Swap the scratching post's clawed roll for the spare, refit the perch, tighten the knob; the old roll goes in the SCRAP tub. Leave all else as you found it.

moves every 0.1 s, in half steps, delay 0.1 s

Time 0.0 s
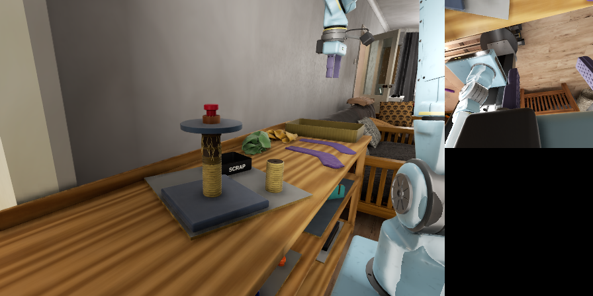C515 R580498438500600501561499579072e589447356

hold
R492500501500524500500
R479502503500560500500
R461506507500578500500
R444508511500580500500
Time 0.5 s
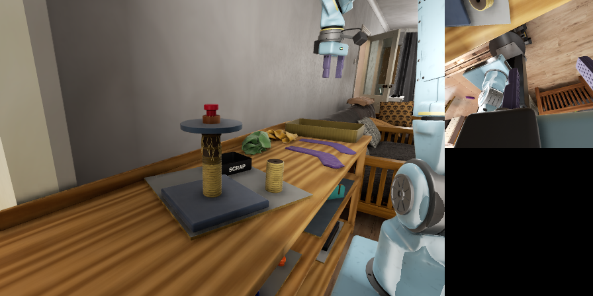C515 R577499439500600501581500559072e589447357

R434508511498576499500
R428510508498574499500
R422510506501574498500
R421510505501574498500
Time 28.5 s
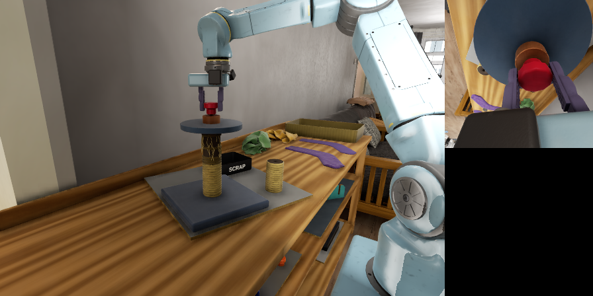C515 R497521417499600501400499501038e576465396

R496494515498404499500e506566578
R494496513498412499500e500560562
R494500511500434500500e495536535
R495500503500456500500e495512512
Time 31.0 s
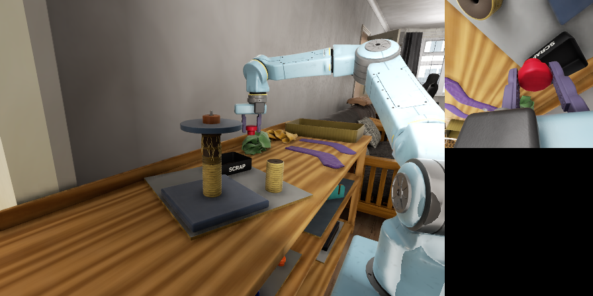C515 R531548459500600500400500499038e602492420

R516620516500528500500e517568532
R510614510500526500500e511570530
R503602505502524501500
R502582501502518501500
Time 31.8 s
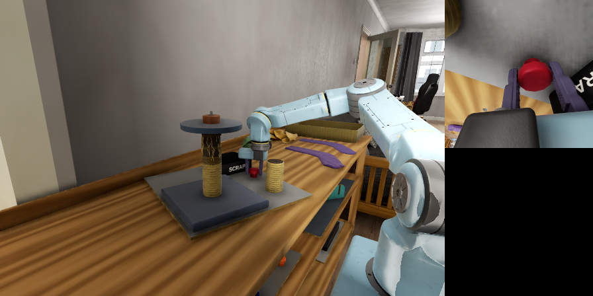C515 R534588463500600500404500529038e606515430

hold
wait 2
R500500500
R500504500
R500508500
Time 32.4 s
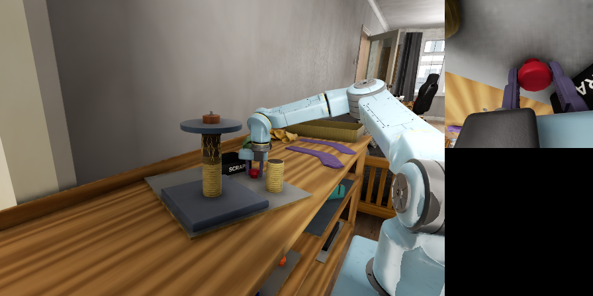C515 R535588463500600500404500529038e606515430

R500500500
hold
hold
hold
hold
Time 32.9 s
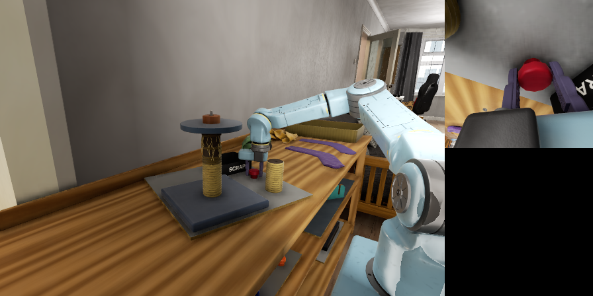C515 R535588463500600500404500529038e606515430

hold
R500500500500500500526
hold
hold
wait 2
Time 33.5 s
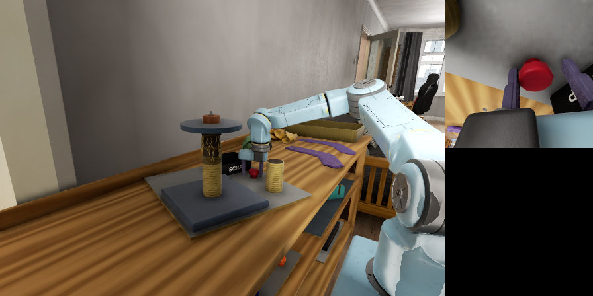C515 R535588463500600500404500529065e606515430

hold
hold
R503492500
R504480498
R504456498500506500500
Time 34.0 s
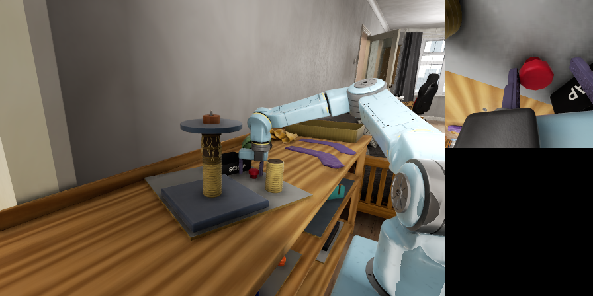C515 R535586463500600500404500529065e607513429

R501432498500514500500
R498404496500524500500e501446477
R492386491500534500500e496440473
R486380483500538500500e487432469
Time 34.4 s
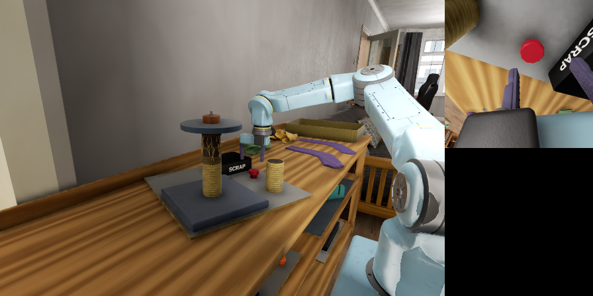C515 R535567462500600500411500545065e607502425

R479380475500540500500e480428465
R470384465498540499500e474432463
R463392454498538499500e468438463
R454402446501536498500e462444464
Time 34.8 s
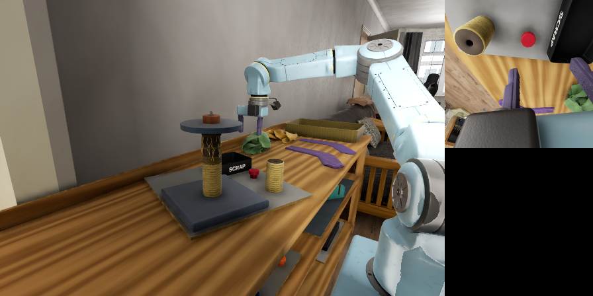C515 R529544455500600500426500567065e603490419

R445408434501538498500e458446463
R436422427500538500500e453452466
R431432420500540500500e450458467
R429444416500538500500e447464470
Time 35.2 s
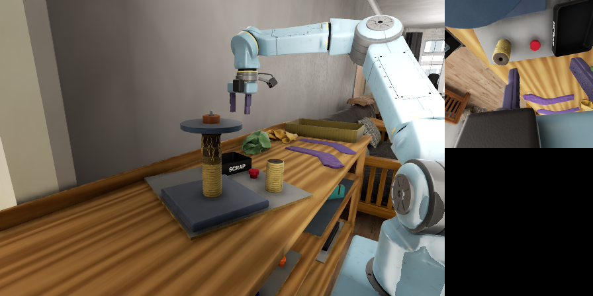C515 R517525441500600501448499585065e594478411

R425454412500538500500e443470471
R426466413500538500500e441476475
R426474413500538500500e441482475
R437484425499538502500e447488480
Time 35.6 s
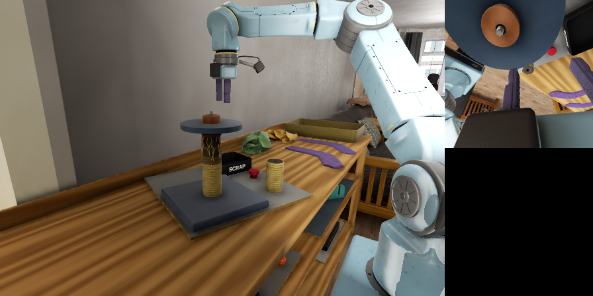C515 R501515421500600501475499597065e582471404

R449496440499538502500e456494484
R468510463500538500500e471500494
R484520482500538500500
R497518495500528500500
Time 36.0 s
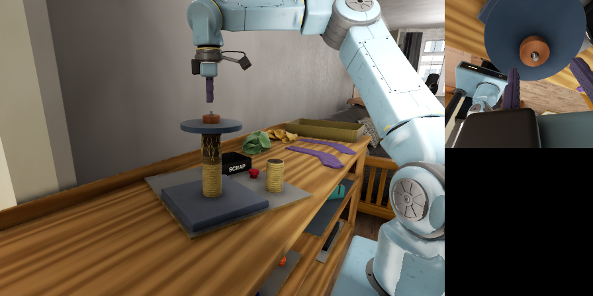C515 R491516409500600501507499600065e572470401

R500508500
hold
hold
R502512501
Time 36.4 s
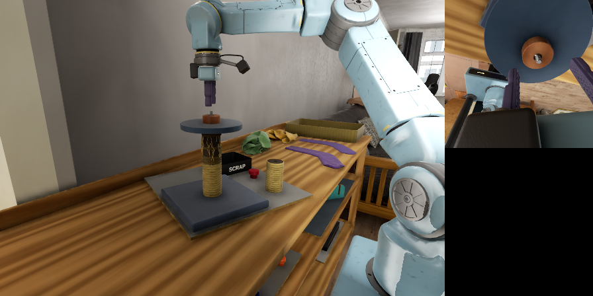C515 R491517409500600501512499599065e572470401

R502526504
R502540504
R502548504499500502500
R502542507e504522524
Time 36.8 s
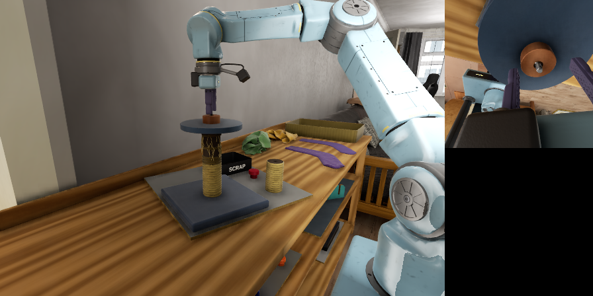C515 R491525410500600500512500599065e573473404

R502526507500500500475
R500512503
hold
hold
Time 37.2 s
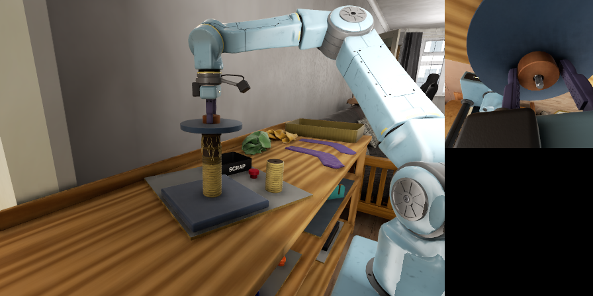C515 R491529411500600500512500599047e573475406

hold
hold
R500498500
R500488500500500500490
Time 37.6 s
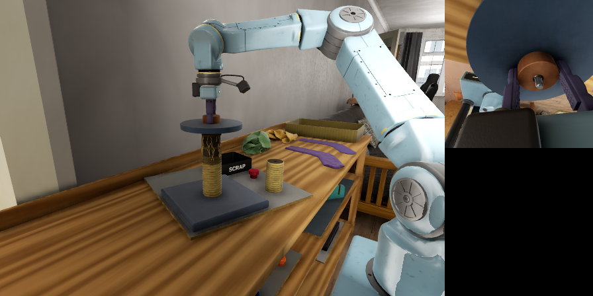C515 R491529411500600500512500599046e573475406

R500470500
R500444500
R500422500e493474471
R497414497e490474468
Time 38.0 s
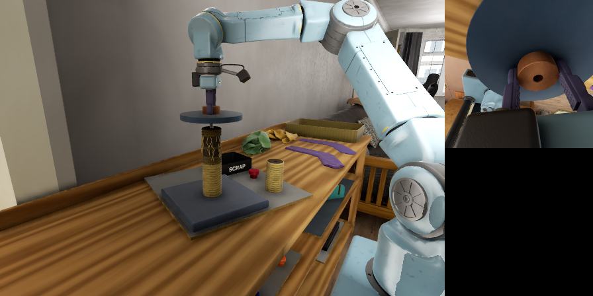C515 R491517411500600500512500599046e573471402

R492422494e483476468
R478452477
R462482455
R442512435
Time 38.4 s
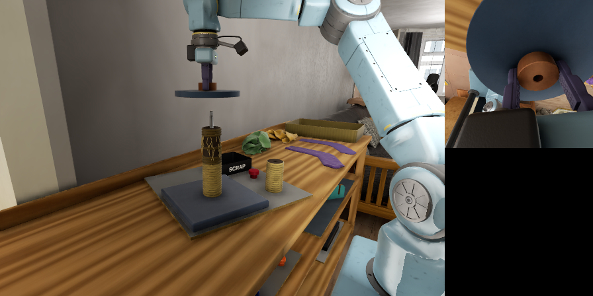C515 R487507406500600500512500599046e567467396

R430528419e434514495
R422542412e426524499
R425550415e424528495
R426562413e420534494
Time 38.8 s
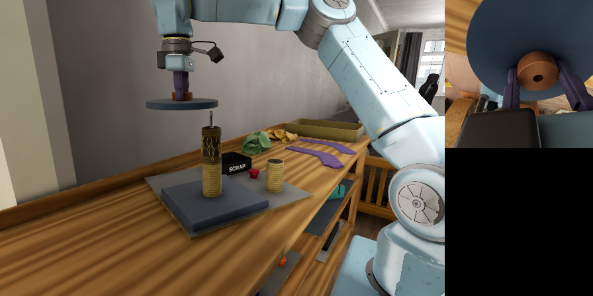C515 R471515388500600500512500599046e552472395

R430572422
R438582431
R444594436
R454602446e435558506
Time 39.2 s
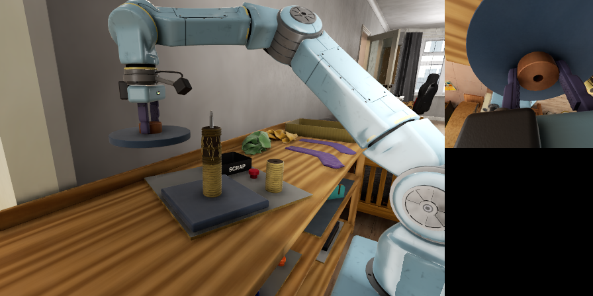C515 R456534371500600500512500599046e535481393

R462608455e441564511
R468618463e446566512
R474618471e453564510
R482624480e459568513
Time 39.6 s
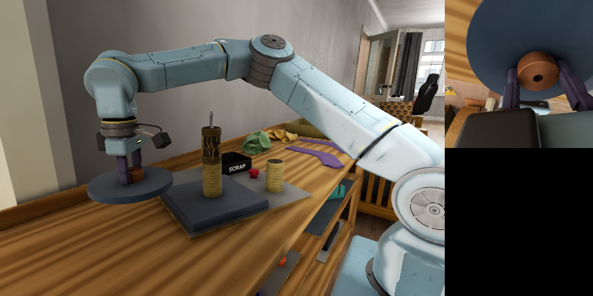C515 R450555363500600500512500599046e526491395

R489622488e466570516
R496606492499500502500
R498592496
R500562500
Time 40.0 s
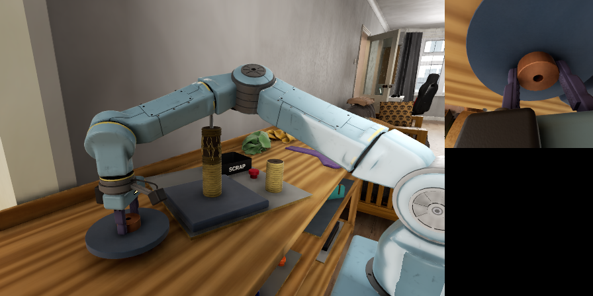C515 R447583361500600500512500599046e516509398

R502538501
R502516501
hold
hold
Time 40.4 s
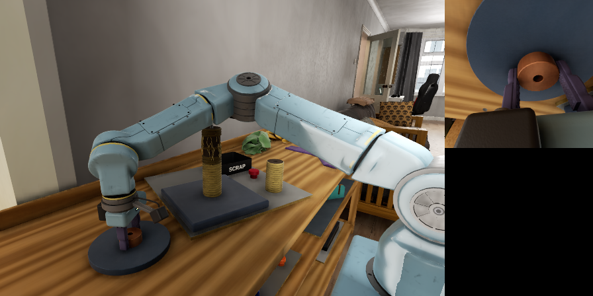C515 R447588361500600500512500599046e515511398

hold
R500498500500500500500
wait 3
R500500500500500500526
hold
hold
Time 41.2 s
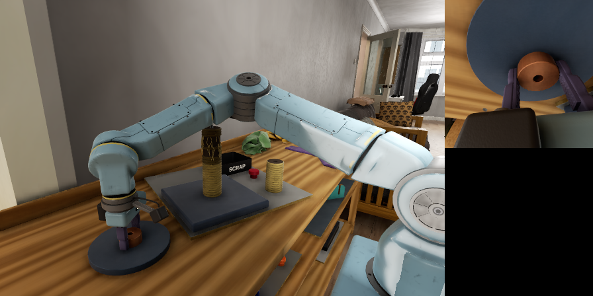C515 R447588361499600500512500599049e515511398

hold
hold
hold
R500496500
R499486494
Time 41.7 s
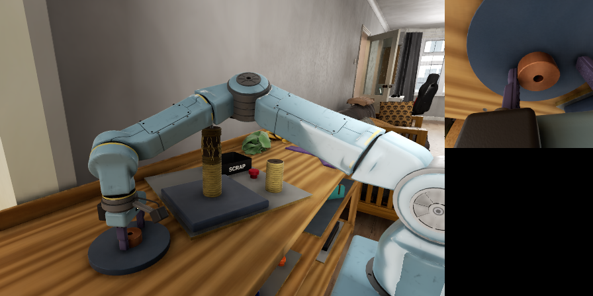C515 R447588361499600500512500599072e516511398

R499464494498500499500
R500432497498496499500
R505404504500494500500e523446491
R511382512502490501500e535434492
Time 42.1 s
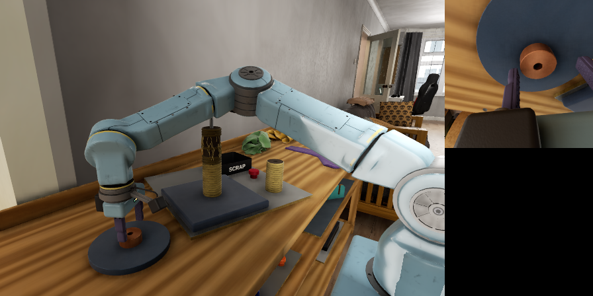C515 R447577360500600500510500599072e518503396

R521378522500490500500e545430493
R530376533500490500500e553428495
R540382543501490498500e564432501
R552392553501490498500e570438506
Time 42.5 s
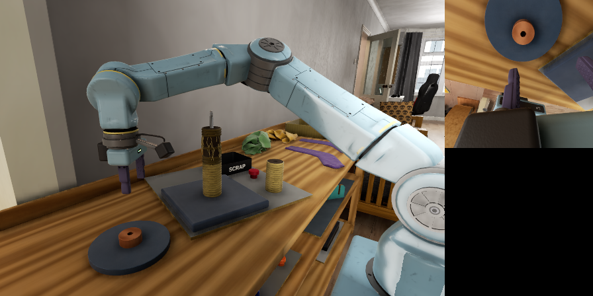C515 R453550366499600500503500600072e530487396

R562402564498488499500
R571414574500488500500
R578428582500490500500e594456515
R584440587500490500500e595466516
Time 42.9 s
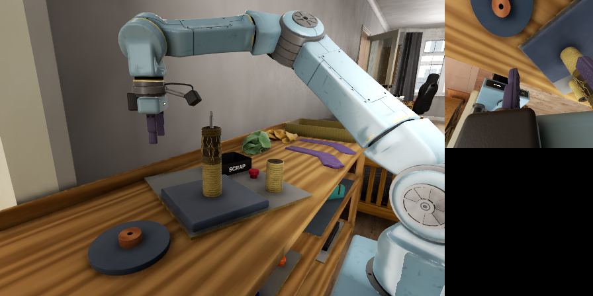C515 R467530380499600500495500600072e549476398

R586448591500490497500e594472512
R584454587500490497500e586476509
R576464581500490500500e579480505
R565478569500490500500e563488505
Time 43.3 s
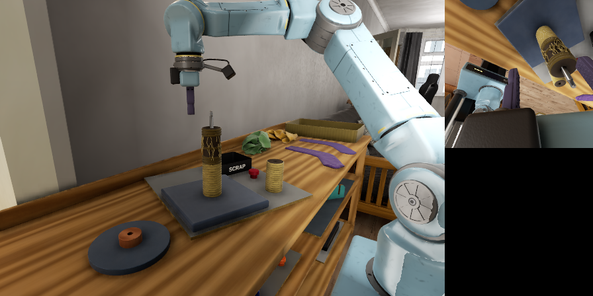C515 R485518400500600500487500599072e569470401

R546492548500488500500e545496506
R525512526500488500500e524504509
R511520512501492498500e510510510
R502512501501496498500e501506506
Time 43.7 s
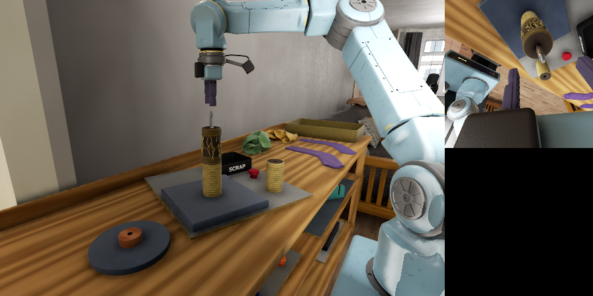C515 R494518409500600500479500598072e576471403

R498504499
hold
hold
R500510500
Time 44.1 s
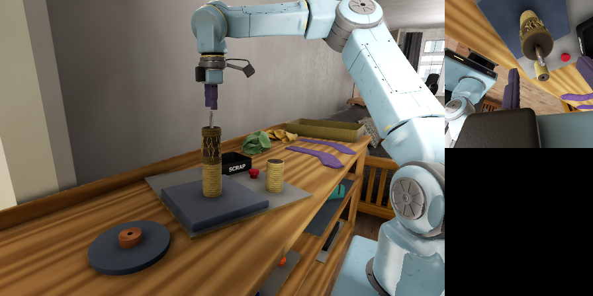C515 R494519409500600500478500597072e575471403

R500522500
R500540503
R499554504
R499558504
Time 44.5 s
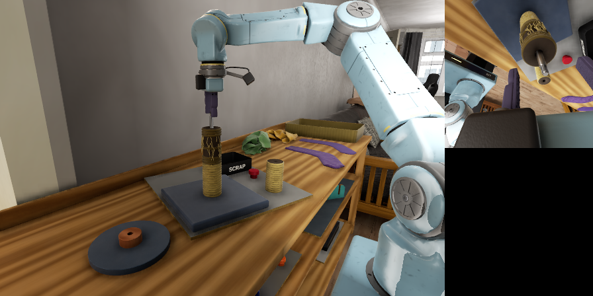C515 R494526409500600500478500597072e575473404

R500554503e500528528
R500538503e499522523
R498524506499500502475
hold
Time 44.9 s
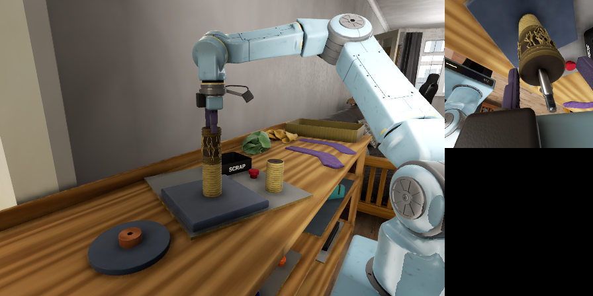C515 R493536410500600500478500597069e575478410

R502504501500500500500
hold
R500500500
hold
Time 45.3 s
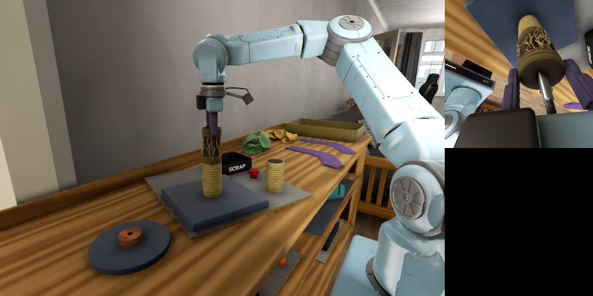C515 R494537410500600500478500597055e575478410

R500498500
R500488500500500500490
R500472500
R500446500
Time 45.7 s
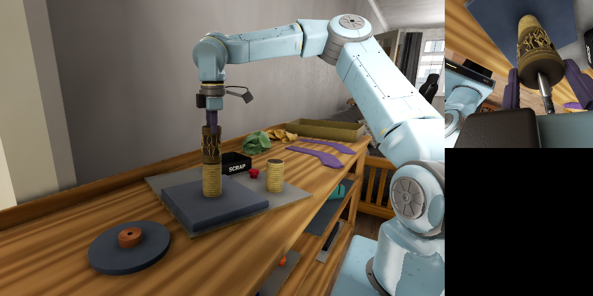C515 R494534410500600500478500597055e575477409

R499424502
R500410500e495468465
R500406500e494470464
R499406502e489468460
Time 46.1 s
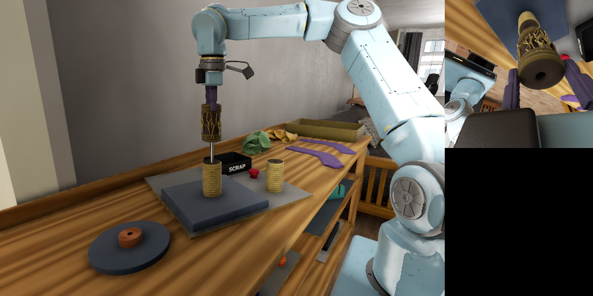C515 R494515410500600500478500597055e575470402

R499406502e485468459
R499410502501500498500e481472461
R500422503
R503452515
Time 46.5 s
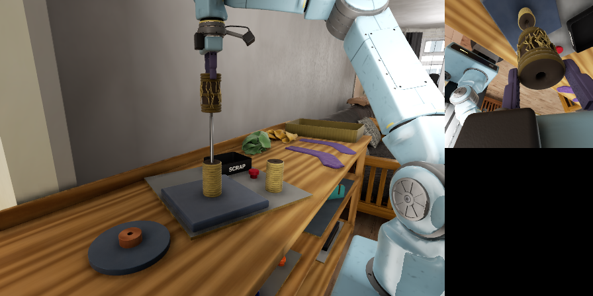C515 R494496411500600500478500597055e571464393

R507486532
R511520556
R515544570
R520562586e515538551
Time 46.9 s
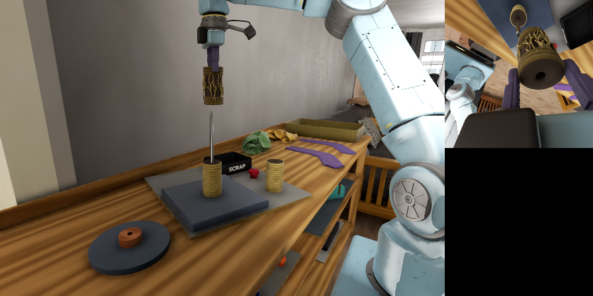C515 R496498421500600500478500597055e571466396

R521570595
R523574602
R521570600
R521570600e502552551
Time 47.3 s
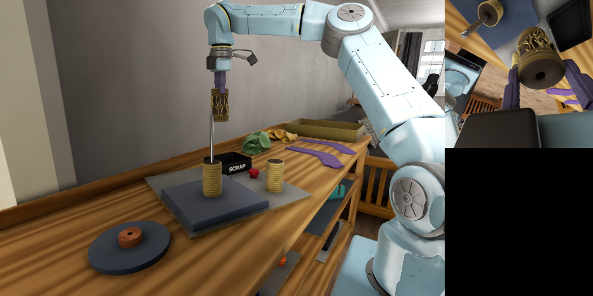C515 R501514443500600500478500597055e573476407

R521574600
R521572600
R520572599
R521574597
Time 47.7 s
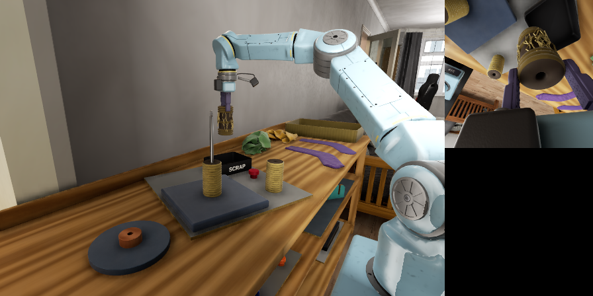C515 R505530465500600500478500597055e571488418

R522576593e483572540
R514574568500500503500
R508574543
R505554519
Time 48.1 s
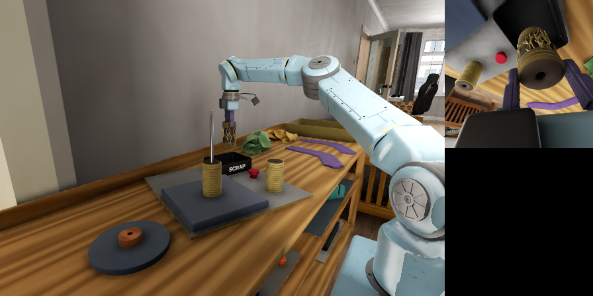C515 R509545480500600499478501598055e569500424

R501536508
R499516502
hold
hold
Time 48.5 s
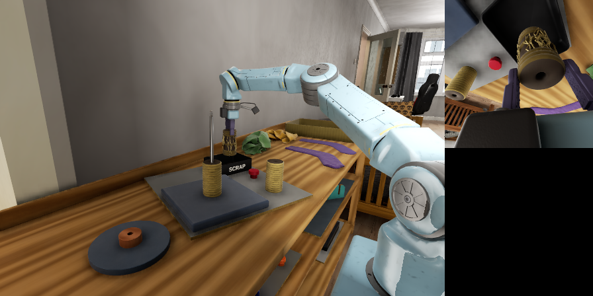C515 R509552481500600500478500598055e569504426

hold
R498512499
R500530500
R500552500
R500566500
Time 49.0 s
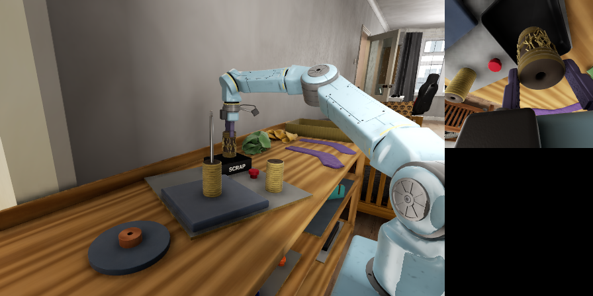C515 R509557481500600500478500598055e571507428

R500556500e511530515
R501536498e511524512
R501516498
hold
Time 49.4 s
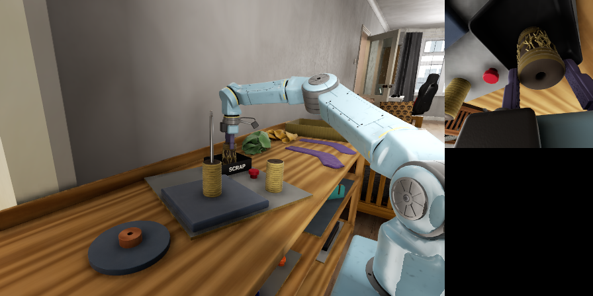C515 R509567481500600500478500598055e573512430

hold
R500502500498500499517
hold
hold
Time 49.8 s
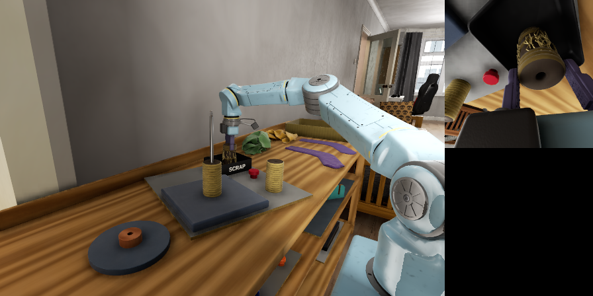C515 R509568481500600500478500598063e572512430

R500500500
R500498500
R500490497
R501478493500502500500
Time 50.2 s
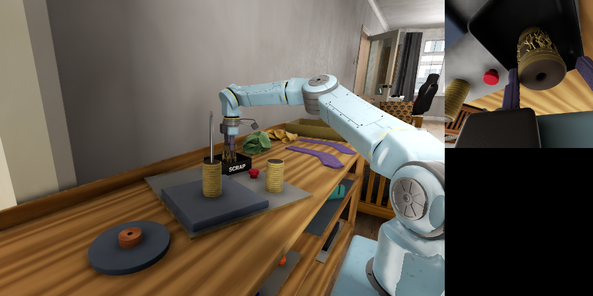C515 R509567481500600500478500598072e572511430

R505458491500504500500
R510446485500506500500
R522458467502510501500
R536480444500512500500e571464489
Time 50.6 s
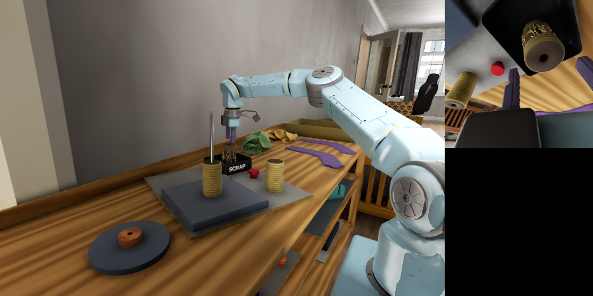C515 R511558477500600500483500599072e576504427

R549492424500514500500e588464487
R556496414500514500500e592462480
R563498402500514500500e594462474
R565500398498512499500e592464470
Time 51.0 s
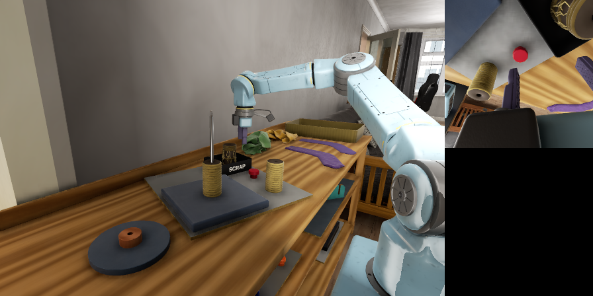C515 R521556461500600501492499600072e591498425

R565498396498512499500e586466465
R565498396497514500500e581470461
R557500409499514502500e569476463
R549500424500514500500e558480467
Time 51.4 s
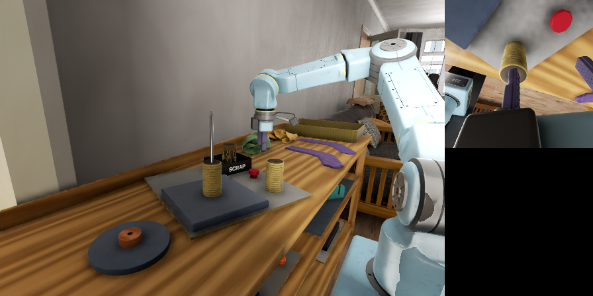C515 R537556437500600501503499600072e614489415

R534500445498514499500
R522500467498514499500
R510500485
hold
